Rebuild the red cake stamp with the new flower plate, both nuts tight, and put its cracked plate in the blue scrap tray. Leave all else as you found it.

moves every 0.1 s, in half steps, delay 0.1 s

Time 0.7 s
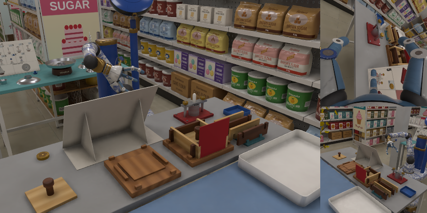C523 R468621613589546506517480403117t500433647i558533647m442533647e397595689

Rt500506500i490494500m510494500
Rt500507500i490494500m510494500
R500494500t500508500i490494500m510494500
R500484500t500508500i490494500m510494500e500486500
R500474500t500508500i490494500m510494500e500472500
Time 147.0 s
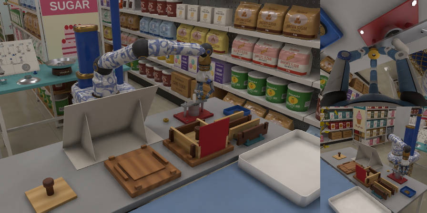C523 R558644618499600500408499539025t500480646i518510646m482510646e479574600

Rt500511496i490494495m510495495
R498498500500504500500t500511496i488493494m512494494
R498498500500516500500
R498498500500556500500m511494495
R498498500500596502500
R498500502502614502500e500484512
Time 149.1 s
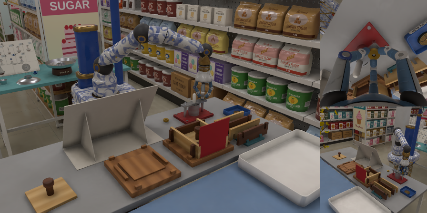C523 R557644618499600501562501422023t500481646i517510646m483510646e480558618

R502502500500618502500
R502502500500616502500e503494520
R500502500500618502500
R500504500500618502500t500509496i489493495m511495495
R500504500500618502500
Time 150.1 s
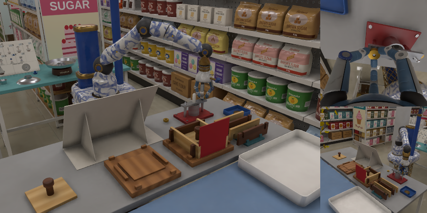C523 R558644618500600500400500491024t500481646i518510646m484511646e482554632

R500496500500448500500t500499500i501501500m499500500
R502492502500404498500t500498500i501501500m498501500
R502492500498386498500t500497500i501500500
R500496500498382498500i502500499m498502499
R500500500500380498500i501500500
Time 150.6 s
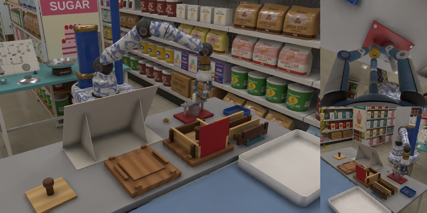C523 R558643618500600500428500431030t500478646i521511646m481512646e481555628

R500500500502380498500m499501500
R500498500500382498500i499500500e495508468
R500498500500382498500t500498500i499500500
R500500498500382498500
R500500500500382498500m500499500
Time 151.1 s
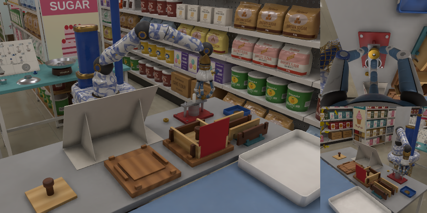C523 R558643618499600500532500405033t500476647i521512646m479513646e480557620

R498498502500382498500i501500500
R498498500500382498500i501501500
R500500498500382498500m499500501
R500500500500382498500e499518472
R500498500500382498500
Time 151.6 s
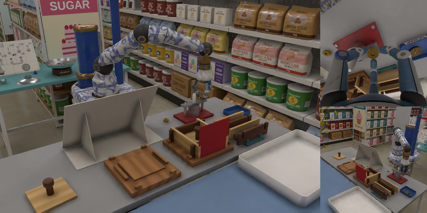C523 R558643618500600500599500487034t500475647i522513646m478513646e479560614

R500500500500382498500
R500500500500380498500
R500500500500382498500
R500498500500384498500e499520476
R498500502498380498500
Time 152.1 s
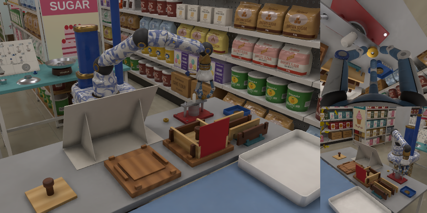C523 R558643618500600501546500589035t500475647i522513646m478513647e479565608

R500500500498380498500
R500498500500382498500
R500502498500382498500
R498504498500382498500t500503500i498499500m503498500e499524478
R498508500500382498500t500505500i496498500m505497500
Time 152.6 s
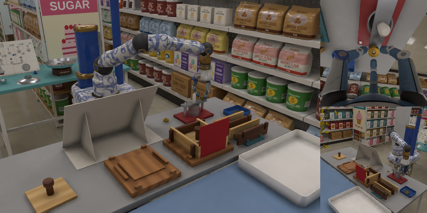C523 R558643618499600500449499586034t500475647i522513646m478513647e479570603

R496508498500392496500t500505500
R498504500500432498500t500505500i496498500m505497500
Rt500500499i499499500m501500500
R500502500500496500500t500504498i497497498m506497497
Rt500507497i492494496m510495495
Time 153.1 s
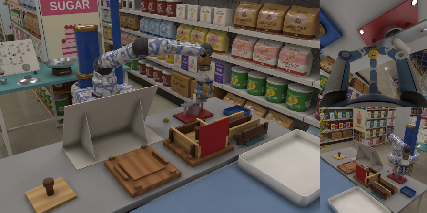C523 R558644618499600500408499539026t500479647i518511647m482510647e479573600

hold
R500500500500502500500i493495497
R500498500500506500500m508495496
R500500500500526500500
R500500500500570500500e500492506
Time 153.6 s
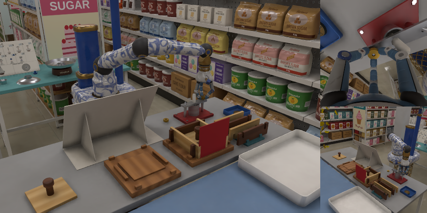C523 R558644618499600500409499543024t500480646i518511646m483510646e479572601

R500500500500604502500
R500500500500614502500t500507497i492494496m509493495
R500500500500618502500t500509497i490494496m510492495
R498500500502620502500t500510496i489494495m510492494e500484514
R498500500502620502500
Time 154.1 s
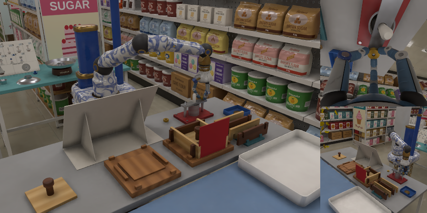C523 R558644618500600500486500599024t500480646i518510646m484510646e478567605

R498500500500618504500
R500500502500618504500t500509496i490493495m511491494
R500502502502618502500e502484518
R498500502502620502500
R498502502500618502500
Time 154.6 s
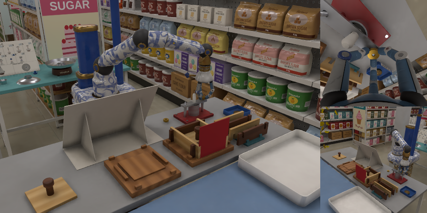C523 R558644618500600500583500556023t500480646i517510646m483510646e479562611

R500502502500618502500
R500502502500618502500e502490518
R500502502502618502500
R500502502502618502500
R500502502500618502500
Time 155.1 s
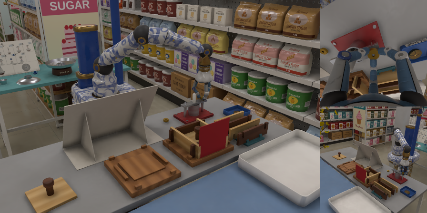C523 R558644617500600500587501450023t500480646i517510646m483509646e480559617

R500502502500618502500
R500502502500616502500
R500502502500618502500
R500504502500620502500e503494520
R500504502500620502500i491492495m511492495
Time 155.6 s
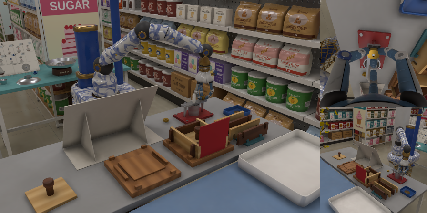C523 R558644618499600500494500400023t500480646i517511646m483510646e481556624

R500504502500618502500
R502504502500618502500
R502504502500618502500
R502504502500620502500m510491495
R502504502500598502500t500506498i494495497m506494497
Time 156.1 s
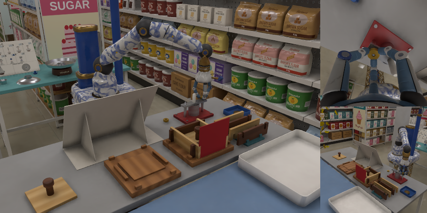C523 R557644618500600500408500462023t500480646i517510646m483510646e482555631

R502500500500550502500t500501500i499499500m501499500
R502496502500490500500t500499500i501500500m499500500
R502494502500432498500t500498500i501500500m499500500e495500480
R502492502500394498500i501500499m498501499
R502494500500382498500t500497500i501499499m498501500
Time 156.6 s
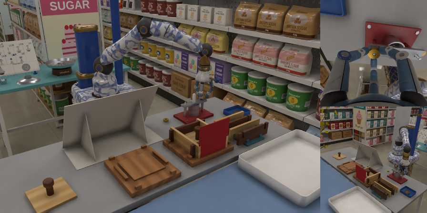C523 R558643618500600500408500461028t500479646i520512647m482511647e482555629

R502496500500382498500m498501500
R500498500500382498500
R500500500500382498500
R500500500500382498500
R500498500500382498500e493508468
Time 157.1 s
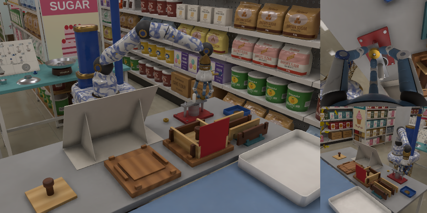C523 R558643618499600500495500400032t500476646i521512646m479512647e481556624

R500500500500384498500
R500500498500384498500
R500500500500382498500
R500500500502382498500
R500498500500382498500m500501500
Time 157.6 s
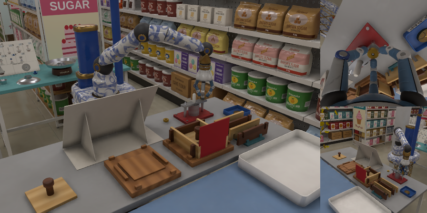C523 R558643618500600500587500451032t500476646i521512646m479512647e480559616

R498498500500380498500t500499500m499501500
R498500500500382498500i501501501e497518474
R500500498500382498500
R500500500500384498500m499500500
R500498502500384498500i501500500
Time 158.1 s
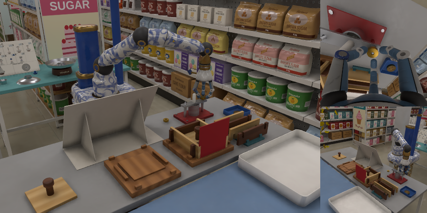C523 R558643618500600500582500557034t500475646i521513647m479513647e479563610

R500498500500380498500
R500500500498382498500e499520476
R500500500498384498500
R498500500500382498500
R498504500500382498500
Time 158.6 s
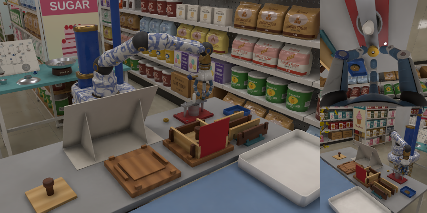C523 R558643618499600500485500599035t500475646i522512647m478513647e479568604

R498506498500382498500t500504500i496498500m504498500
R498508498500382498500t500505500m504497500e499526480
R498506498500402498500t500505500i496498500m504497500e496522482
R498504500500448498500t500505500i498499500m505497500
Rt500499500i501500500m505497500
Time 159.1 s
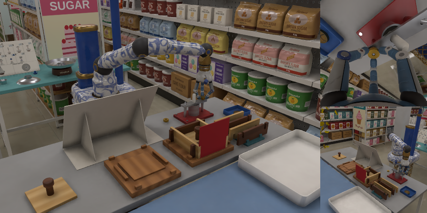C523 R558644618499600500409499541027t500479647i519511647m481510647e479573600

R500500502500498500500t500503498i496498498m504498498
R500500500t500507497i491495496m508496496
Rt500509496i490494495m508496495
R500500500500502500500
R500500500500506500500t500508497m509495495
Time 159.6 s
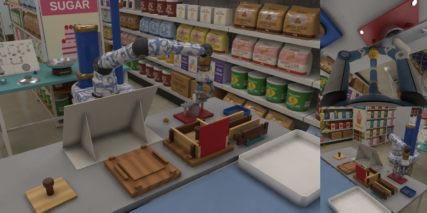C523 R558645618499600500408499539024t500480646i518510646m483510646e479573600

R500498500500526500500t500508497i491495496
R500498502500570500500i490495496m509494495
R500500502500604502500e498484512
R498500502500616502500t500509496i488494495m510493495
R500500500500618502500t500511496i486494494m512492494
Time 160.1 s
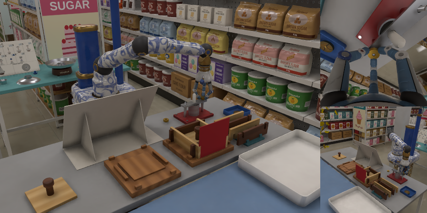C523 R558645618500600500444500583024t500480646i518510646m484510646e478569603

R500500500502618502500t500511495
R500500502502620502500e500484516
R500500502500620502500
R500500502500616502500
R500500502502618502500
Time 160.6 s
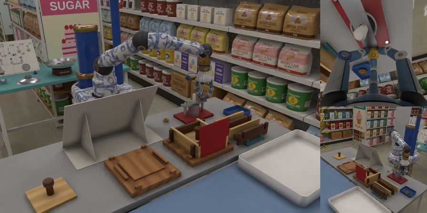C523 R558644618500600500550500587023t500480646i518510646m483509646e479564609

R500500502502620502500e504488518
R500502502500618502500
R500502502500618502500
R500502502502618502500
R500502500502618502500
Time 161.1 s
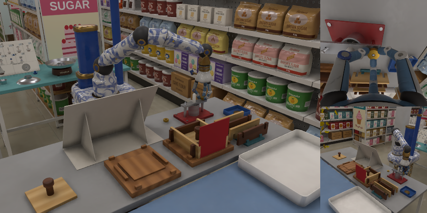C523 R558644618500600500600500493023t500480646i517510646m483509646e479560615

R500502500500618502500e503490520
R500502502500618502500
R500502502502618502500
R500502502502618502500
R500502500500618502500
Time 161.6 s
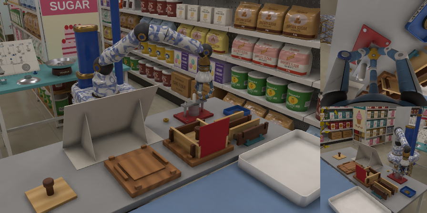C523 R558644618500600500537500407023t500481646i517510646m483510646e480557621

R500502500500620502500
R500504502500618502500i488493494m513491493e505496520
R500504500500618502500
R500504500500616502500
R500504502500618502500
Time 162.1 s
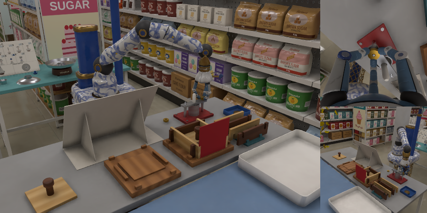C523 R558644618500600500425500434023t500481646i517510646m483510646e481555628

R500504500502618502500
R500502502502598502500t500506498i492496497m508494497
R500500502500550502500t500501500i498499500m501499500
R502498502500492500500t500499500i500501500m499500500
R502494502500436500500t500499500i500501500m498500500
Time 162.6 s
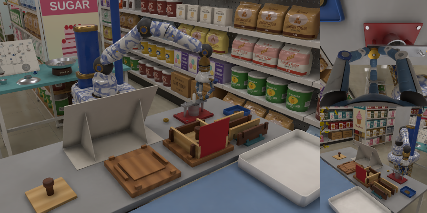C523 R558644618500600500400500492025t500480646i519511647m483510647e482555632

R502490502500402498500t500498499i501500499m498501499
R500492502500390498500t500497499i502500499m498501499e493502472
R500496500500388498500t500498500
R500500498500390498500m499501500
R500500500500392498500t500499500m499501500
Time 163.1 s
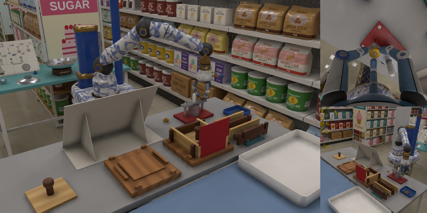C523 R558643618499600500455500411031t500477646i521512646m480511646e481556626

R498498500500390498500t500499501m499501501
R500498500500390498500m499501501
R500500500500390498500i501501501
R500500500500390498500t500499500e495510472
R500500500500390498500
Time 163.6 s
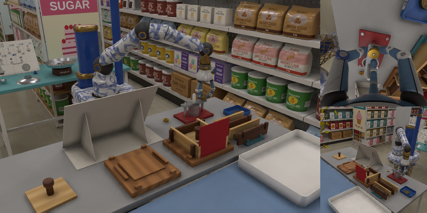C523 R558643618500600500554500416034t500476647i522513647m478513647e480557620

R500498498500390498500
R500500500500390498500
R500500500500390498500
R500498500500390498500
R500498500500390498500
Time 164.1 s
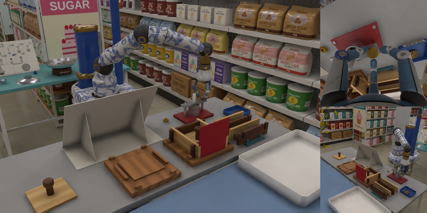C523 R558643618500600500600500494035t500475647i522513647m478513647e479560614

R498500500500392498500e499518474
R500500500500390498500
R500500500500392498500
R500500500498390498500
R498504500498390498500
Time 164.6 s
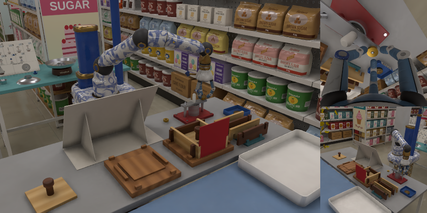C523 R558643618500600501556500583035t500475647i522513647m478513647e479564608

R498506498500390498500t500505500i496497500m504498500e499522476
R498510498500390498500i495497500m504497500
R498508498500408498500t500505500i495497500m505497500
R498504502500450500500t500500499i499500500m505497500
Rt500499500m502499500
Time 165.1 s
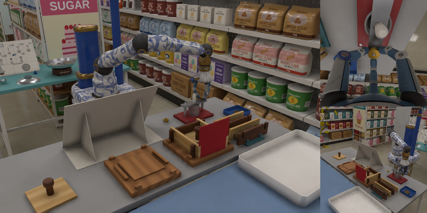C523 R558645618500600501467499594026t500479647i518511647m482510647e479569604

Rt500505498i494496497m506498497
Rt500510497i489493495m510496495
R498500500500502500500t500511497i489493495m510495495
R498500500500506500500t500513494i485491492m515493492
R500500500500524500500t500516492i481489489m519490489
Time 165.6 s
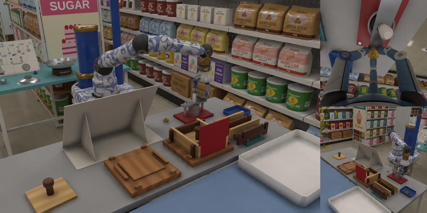C523 R558645618499600500467499594023t500480647i517510646m483509646e479569604

R500500500500564500500t500518491i479487487m521489487
R498500502500598502500t500517492e500486512
R498500502500608502500
R498500502500610502500t500519491i477486486m523488486
R498500502502610502500t500521489i474484483m525487484
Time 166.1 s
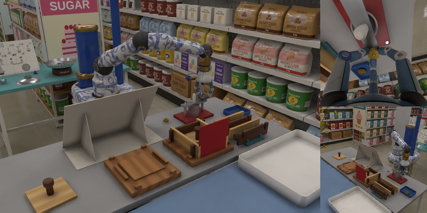C523 R558645618500600500548500588022t500481646i516510646m483508646e479565608

R498500502502610502500i475484483
R498500502500610502500e504488516
R500500504500610502500m526488483
R500500502502608502500
R500500504502610502500
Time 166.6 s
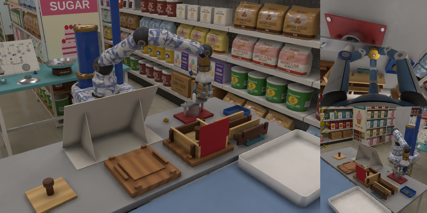C523 R558645617500600500600500505022t500481646i516510646m484508646e479561613

R500500504500610502500
R500500504500608502500
R500502504500610502500
R502502504500602502500e504494518
R502500504500578500500
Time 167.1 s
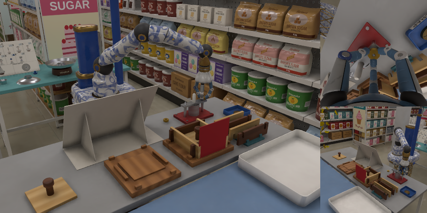C523 R557645617499600500557500418022t500481646i517510646m484509645e480558619

R502502502502558500500
R502502502500550500500m524486484
R504500502500550500500
R504502502500550502500i472488483m521483485
R502502502500552502500
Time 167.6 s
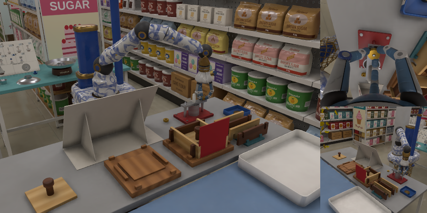C523 R558645618499600500510500400022t500482646i519505645m487514645e481557622

R500500502500552500500i471493484m520479484
R500500502500550500500i470495485m519476485
R500500500500550500500i470497484m517474484
R500500500500550500500i469498484m516473484
R500500500500552502500i469499484m516472484
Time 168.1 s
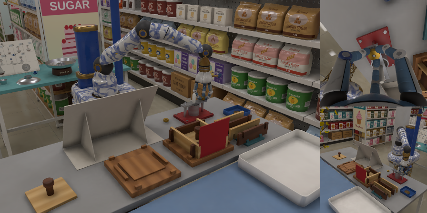C523 R558645618500600500459500409021t500482646i519503645m488516645e481556626

R500500500500546502500i468500484m515471484
R498500500500534500500t501519490i468502485m515469484
R500500500500490500500
Rt501519490i468504485m514467483
Rt501519490i468505485m514466483
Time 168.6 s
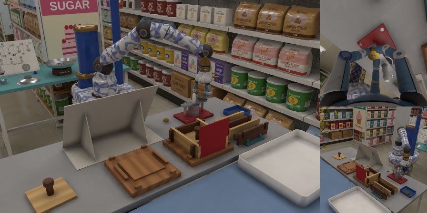C523 R558645618499600500452500413021t500482646i517503645m487515646e482556627

R498500502
Rt501520490i468505485m515467482
R500500500500500500500t501520490
Rt501520489
Rt501520489
Rt501520489
R500500500500500500500t501520489
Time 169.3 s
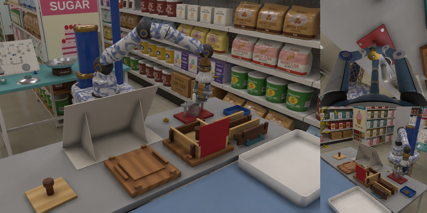C523 R558645618499600500453499412021t500482646i517504645m485514646e482556627

Rt501520490m517468481
Rt501520490
Rt501519490
Rt501517491i473499487m520474483
R498500502500500500500t500507497i490499496m509490495
R496500502500498498500t500499500i500501500m499500500
R498498502t500499500i500501500
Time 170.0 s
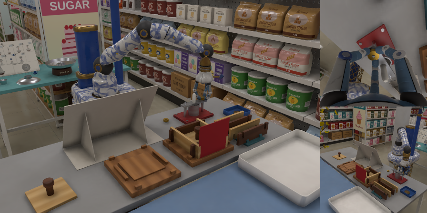C523 R558645618499600500455499411023t500481646i519504646m485516646e482556627

R500496502500500500500t500498500i500502500m497500500
R500492502t500498500i500502500m497500500
R502488502t500496500i502504500m496501500
R502480500t500496500i503506500m495499500
R500472500t500496500i502507500m496498500
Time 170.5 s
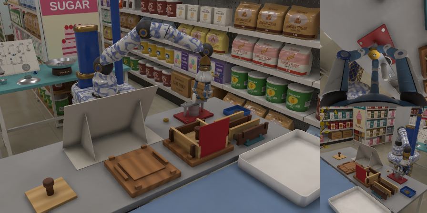C523 R558643618499600500455499411031t500477646i521507646m481516647e481555627

R496450500500498498500m498497500
R492428498500496496500t500497500i501503500m498499500
R466436485492482486500t500497500i503502500m497500500
R433462470485464472500
R407494464479452465500
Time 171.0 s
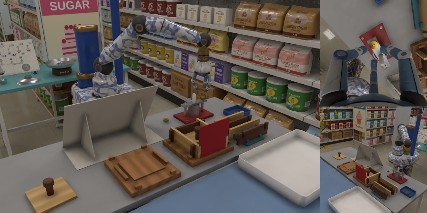C523 R554629616508600497464500407039t500472646i524513646m476514647e467542629

R399518459475446467500
R401536459476446481500
R403544459482448498500
R409552458490450516500
R413558458497452530500
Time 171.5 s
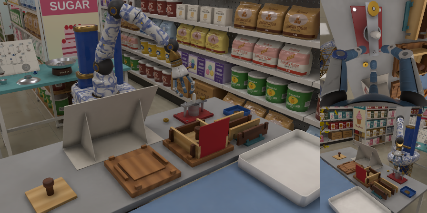C523 R528636604529595489512485402041t500472646i525514646m475514647e445531629

R421562462503452536500
R427564464507454536500
R443568472507466530500e526534439
R464572483505480520500
R482560492502490510500
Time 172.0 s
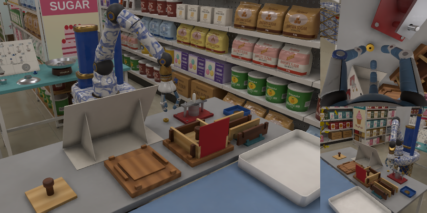C523 R508654596503600499551498414041t500472646i525514646m475514647e450538615

R494540498500496504500
R498520500
hold
hold
hold
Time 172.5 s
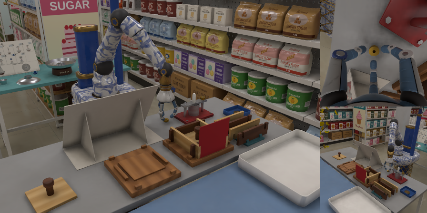C523 R507662595500600500554500416041t500472646i525514646m475514647e453540612

hold
R502508498
R502516496t500502500i498500500m502499500
R502520496t500501500i498499500m503499499
R500518500500498500500t500504499i494497498m507496498
R500512500t500499500i501500500m501500500
